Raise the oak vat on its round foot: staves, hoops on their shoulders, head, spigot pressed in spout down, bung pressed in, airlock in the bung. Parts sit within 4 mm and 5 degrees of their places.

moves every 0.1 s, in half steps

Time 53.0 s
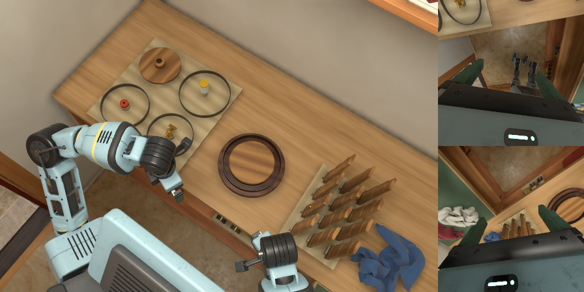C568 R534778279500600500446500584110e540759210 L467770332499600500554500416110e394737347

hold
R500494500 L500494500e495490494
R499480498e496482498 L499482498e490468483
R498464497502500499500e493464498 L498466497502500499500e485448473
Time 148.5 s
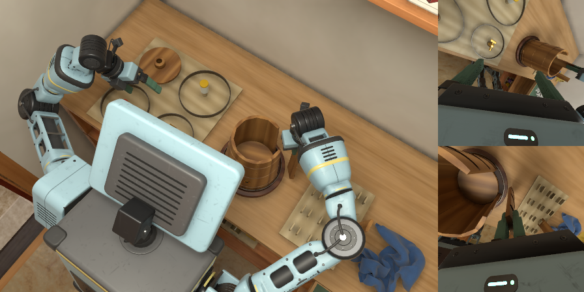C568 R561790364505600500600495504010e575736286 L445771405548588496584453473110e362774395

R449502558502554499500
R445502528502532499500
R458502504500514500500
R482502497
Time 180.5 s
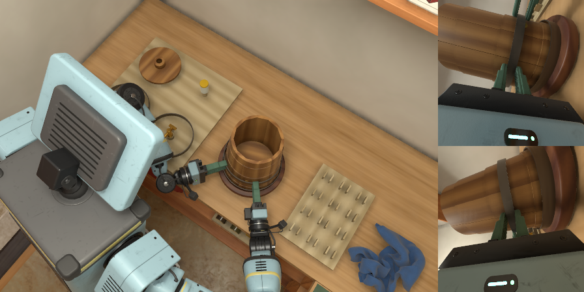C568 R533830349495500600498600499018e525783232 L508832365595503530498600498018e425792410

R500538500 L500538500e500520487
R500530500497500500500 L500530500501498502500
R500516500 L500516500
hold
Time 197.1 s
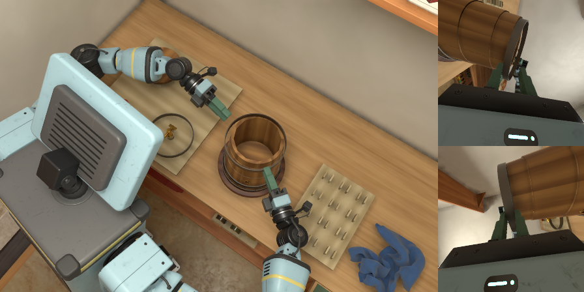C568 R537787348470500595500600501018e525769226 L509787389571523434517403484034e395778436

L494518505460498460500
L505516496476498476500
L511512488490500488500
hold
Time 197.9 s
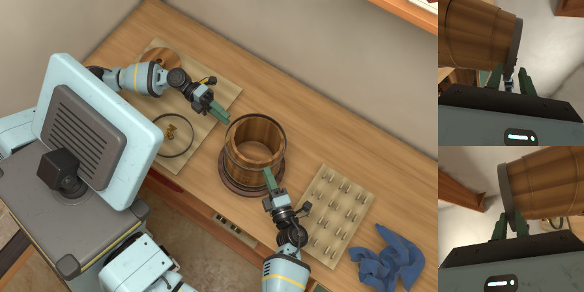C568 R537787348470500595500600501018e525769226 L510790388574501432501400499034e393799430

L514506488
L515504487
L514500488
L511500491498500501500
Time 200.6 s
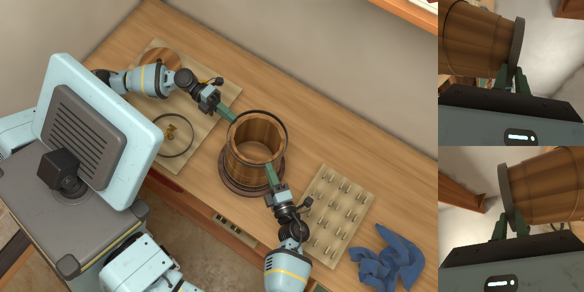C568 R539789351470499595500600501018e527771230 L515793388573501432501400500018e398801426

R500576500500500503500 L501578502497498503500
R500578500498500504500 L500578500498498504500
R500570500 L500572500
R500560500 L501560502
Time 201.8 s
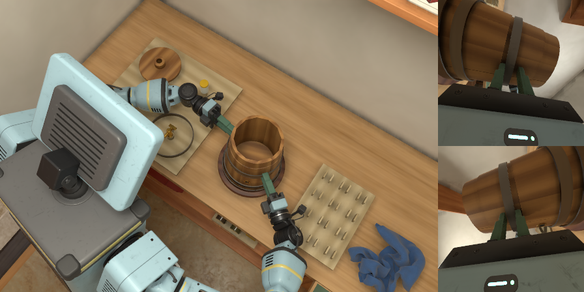C568 R539813352470500595497600499025e528780235 L515816388574501432503400502031e398812419

hold
hold
R502498496 L497498503
R507496475 L479498518501500502500e480492517
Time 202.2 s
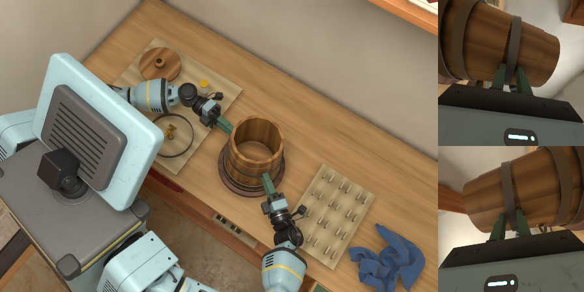C568 R540813351470499595497600499023e528780235 L514817388573502432504400502023e398812419

R513490454 L459492535503500503500e459484532
R512468453502500499500 L445472537509500511500
R508440469500500497500 L441450530517500520500
R502406490502500496500 L437424522525500529500
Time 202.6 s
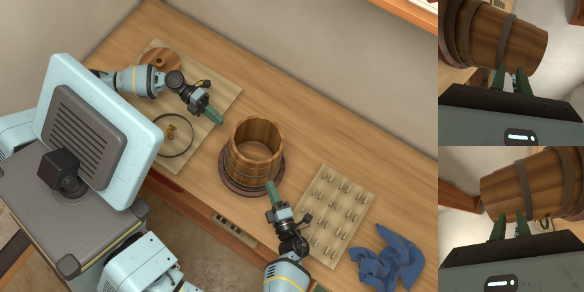C568 R542804343470500596498600500023e525775228 L503809396573516433515401493023e387803429

R498390507502500496500 L435412517529500536500
R493412525502500496500 L429414516531500539500
R489448536e509488513 L422432520532500541500
R492478528 L416466522531500539500
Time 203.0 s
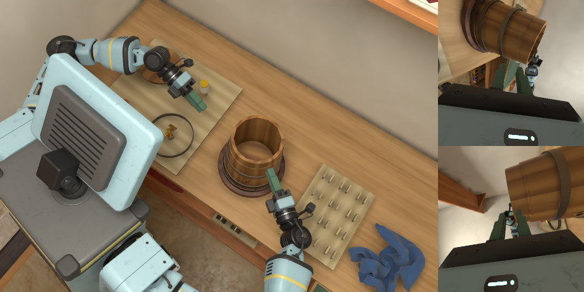C568 R540788348470499595500600501023e525770227 L487792400564550442541414471023e377774441

L412500523530500538500e454422511
R500502500 L406546526532498541500e456444507
L403574528538498544500
L404596530541498547500
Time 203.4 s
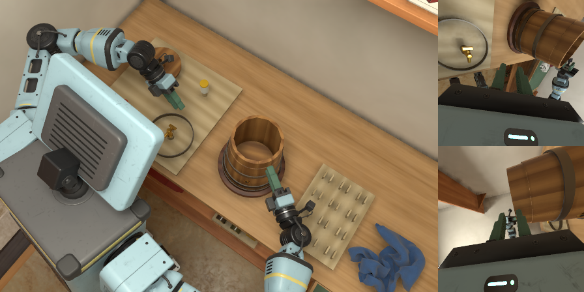C568 R540787348470499595500600501023e526770227 L466803406545580459565440453023e367761443

L410606530540498550500
L413610528539498548500
L414608526538498544500e510496499
L417606527534498539500e513504500
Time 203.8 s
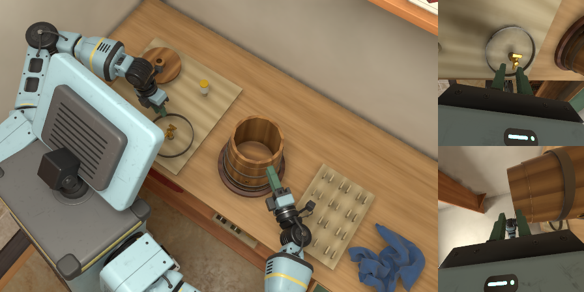C568 R540787348470499595500600501023e525770227 L447826412515598486579479443023e366759443

L423604524530498535500e516516500
L443598517522500526500e516526500
L467580510513500515500e517528498
L485548505507500508500
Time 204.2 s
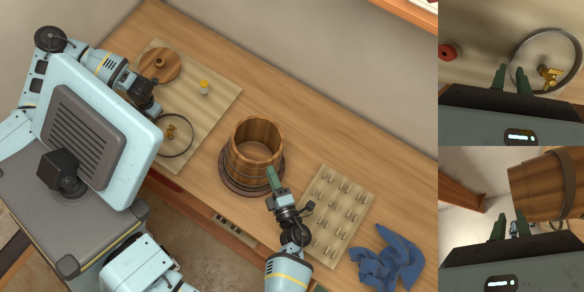C568 R540787348470499595500600501023e525770227 L436845415499600499581500442023e369764443

hold
L500500500
hold
L500504500
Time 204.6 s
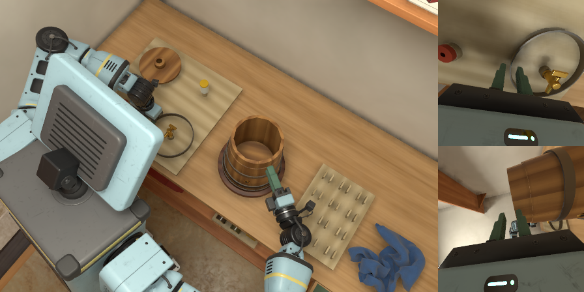C568 R540787348470499595500600501023e525770227 L436845415499600500581501441023e369765443

L500518500
L500532500
L500538500
L500536500
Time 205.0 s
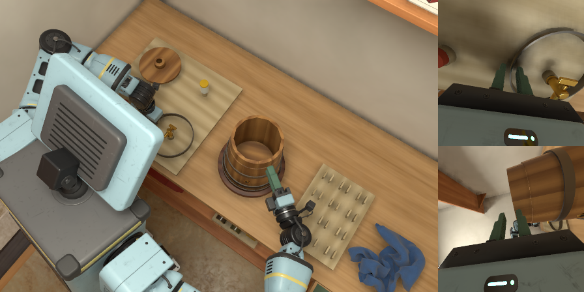C568 R540787348470499595500600501023e525770227 L436852415499600500581501441023e370768443

L500522500
L500508500
hold
hold
L500500500499500498477
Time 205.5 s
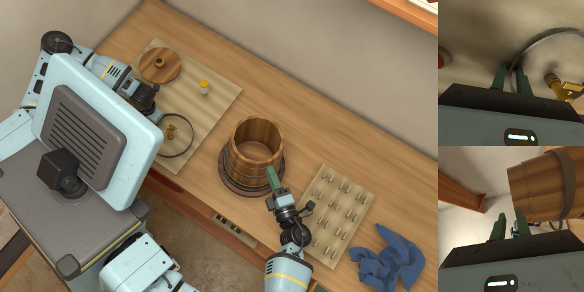C568 R540787348470499595500600501023e525770227 L436854415499600500581501441023e371769443

hold
hold
hold
L500494500
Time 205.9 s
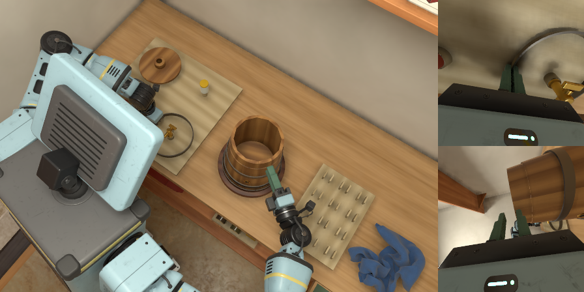C568 R540787348470499595500600501023e525770227 L436854415499600499581500441003e370770443

L500464500
L500428500e489460502
L499398498500498500500e486446502
L497384497500494500500e482444500
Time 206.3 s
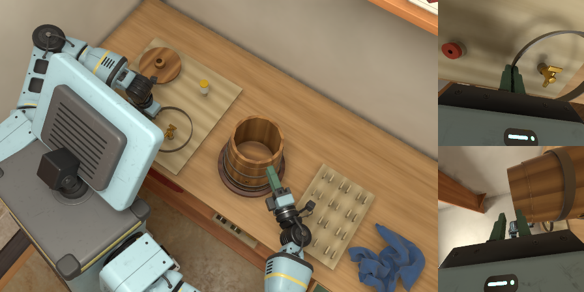C568 R540787348470499595500600501023e525770227 L436837415499600500582501442003e368762443

L498378494500492500500e482446497
L496376493500492500500e485446495
L495378494498490501500e486446493
L496380493498490501500e491448492
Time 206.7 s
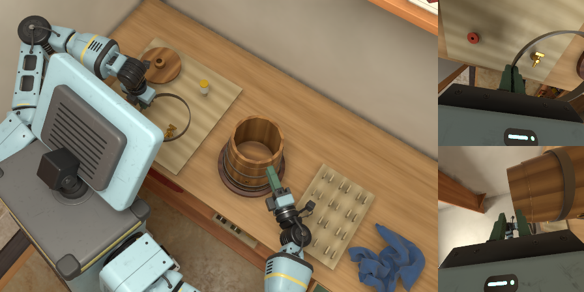C568 R540788348470499595500600501023e525770227 L435811414498600500585501448003e365751442

L501380492500490500500e496446490
L508386488500490500500e506450489
R500500500 L530408479499490498500e529454488
L555434471499490498500e561458485
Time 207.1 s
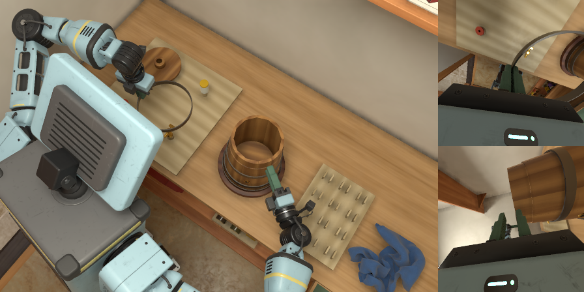C568 R540787348470499595500600501023e525770227 L439789411499600500589501455003e367740440

L582462461500490500500e589466481
L601480455500490500500e607472474
L610490450499490498500
L612494449500490497500
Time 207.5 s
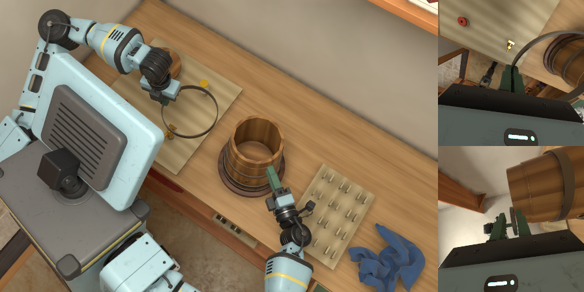C568 R540788348470499595500600501023e526770227 L461785401498600500592502462003e389734434

L612494449500490497500
L612498449500490497500
L613502450500490497500e600498435
L613504450500492497500e598502426
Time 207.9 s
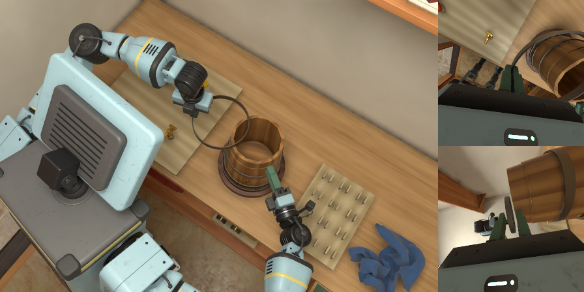C568 R540787348470499595500600501023e525770227 L485785390497600501595503469003e412733421

L614506452500492497500e594514419
L610508453500492497500e589518410
L598506460
L577508470500498497500
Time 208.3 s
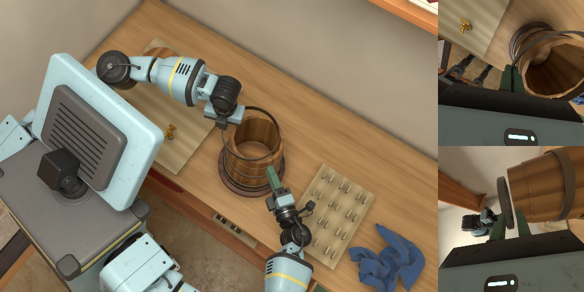C568 R540787348470499595500600501023e525770227 L507787381497600501596503473003e432736402

L545504485
hold
hold
L498500504
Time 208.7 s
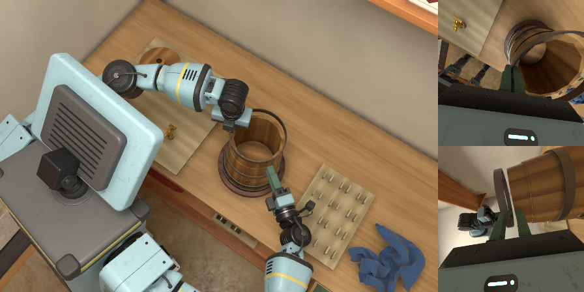C568 R540787348470499595500600501023e525770227 L511787380498600501596502474003e436738396

L501500502499500498500
hold
hold
L501500502
hold
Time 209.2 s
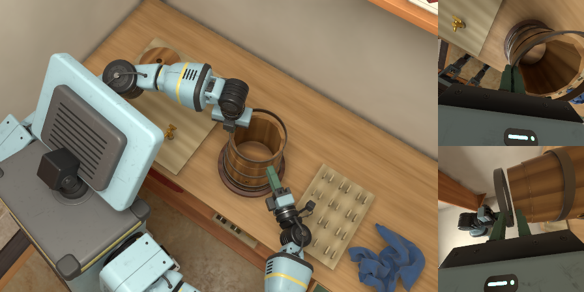C568 R540787348470499595500600501023e525770227 L511787380498600500596502474003e436738396

hold
hold
R498500504500500500511 L500504497499500496500
R498500507 L499512496
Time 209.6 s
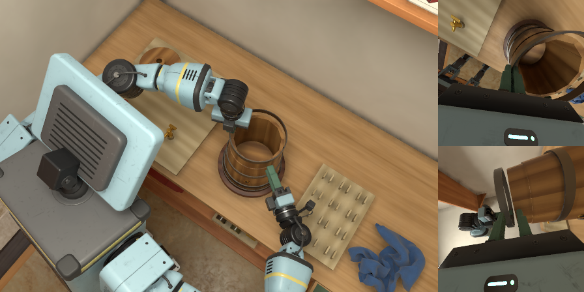C568 R540787349470499595500600501032e526770227 L511788379500600500596500474003e436739396

R498500510 L499514498499500496500
R496500511 L500512500
R495500512 L503510500
R493500514 L502510499
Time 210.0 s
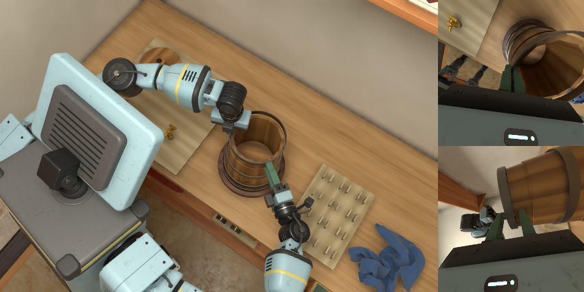C568 R539787351470499595500600501034e526770229 L511791379501600500596499473003e436740398

R495500512 L500506500
R496500511
hold
hold
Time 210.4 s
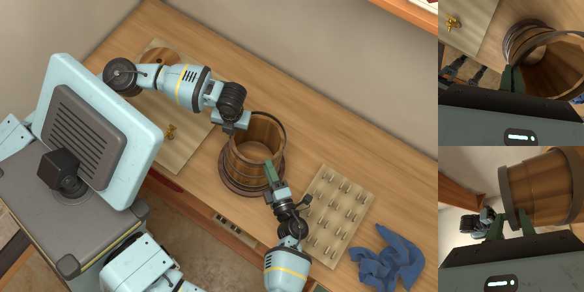C568 R539787353470499595500600501034e527771230 L511792379501600500596499473003e436740399

hold
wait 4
R500500500500500500466
hold
hold
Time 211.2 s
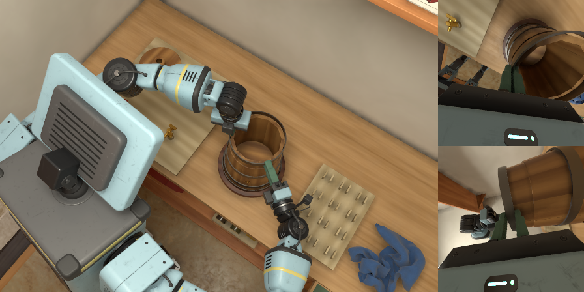C568 R539787353470499595500600501018e527771230 L511792379501600500596499473003e436740399

hold
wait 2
L499500498500500500540
L499500498500500500540
L500500500500500500540
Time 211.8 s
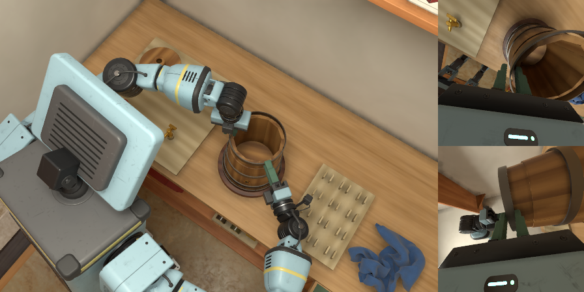C568 R539788353470500595500600500018e527771230 L511792379500600500596500473026e436740398

L501500502500500500540
L500500500500500500535
hold
hold
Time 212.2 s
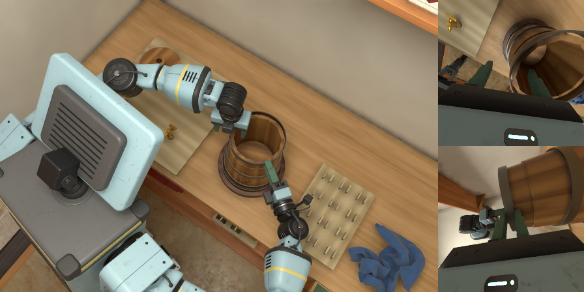C568 R539788353470500595500600500018e527771230 L511792379500600500596500473075e436740398

hold
R500504500 L500486500
R500516500 L498464501
R499524498 L494454508502504499500
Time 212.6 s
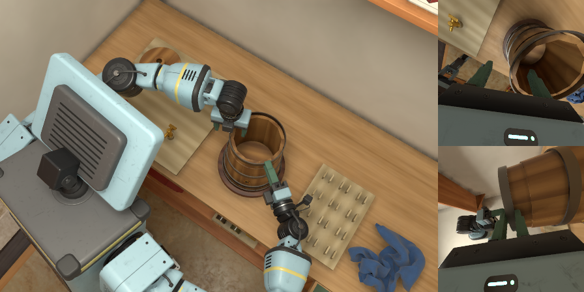C568 R539789353470500595500600500018e527771231 L511789379500600500596500474075e436739398

R499526498 L484462519503514500500
R500518500 L470488539506528500500e472482535
R498508501 L451520563511544501500e454490563
L440540581515556503500e443502578
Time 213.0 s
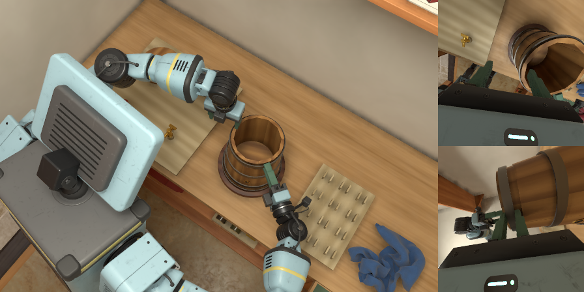C568 R539793353470500595500600500018e527773231 L505785388501600505589501455075e429735405

L437548583517564504500e442512577
L440544581517568507500e441512567
L442540577518568508500e443510557
L445542574518568511500e447512549
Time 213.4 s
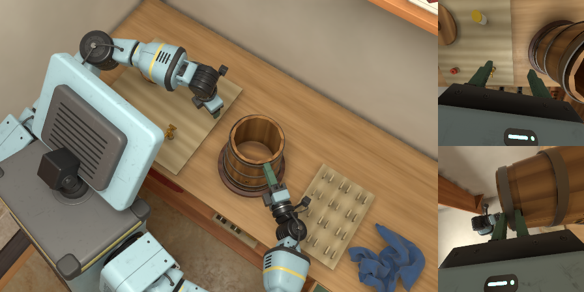C568 R538793353470500595501600500018e527773231 L491795405502599516556512418075e417738420

L445542571517568514500
L448538569519568516500
L450538567520568517500
L450536567520566520500e454506529
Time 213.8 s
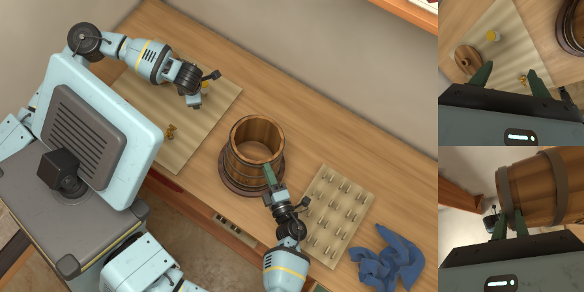C568 R538794353470500595500600500018e527773231 L480804420503596528507528404075e406741429

L450536567520566523500e451504526
L451536566518566524500e454506524
L451534566519564526500e455506521
L450538567521562527500e455508521
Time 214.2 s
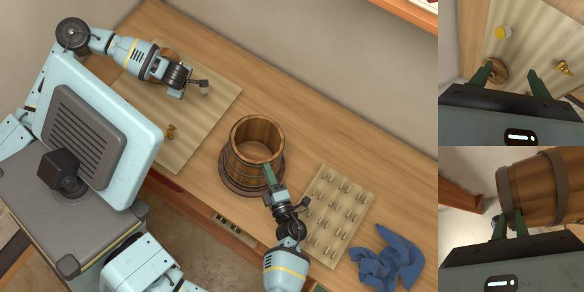C568 R538794353470500595500600500018e527773231 L469812435503592540456537418075e395742435

L451536569519562528500e455508518
L448538571519562531500e453508516
L446538573520562533500e454506514
L442542574520560535500e454510514
